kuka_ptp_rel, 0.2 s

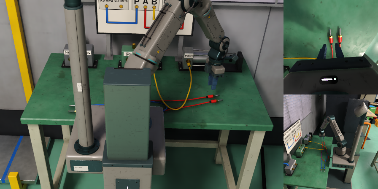R joints 44 39 -5 105 5 38 24, 401 -371 74, -1 1 -100, -97 -24 0, 28. Torso joints 529. Base. Camera -1000 -41 1008, 81 0 -58, 1 -100 2

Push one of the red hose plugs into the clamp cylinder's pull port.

PTP_REL {A1 0.31, A2 2.63, A3 0.21, A4 -0.07, A5 0.37, A6 -2.60, A7 -0.46}
